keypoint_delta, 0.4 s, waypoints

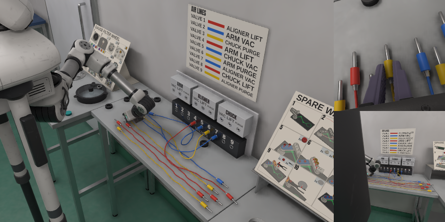R -194 901 1295, -44 70 56, 79 0 62, 12. Camera 917, 0 55 83, 100 1 0

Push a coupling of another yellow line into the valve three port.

R498478496516499515498499498
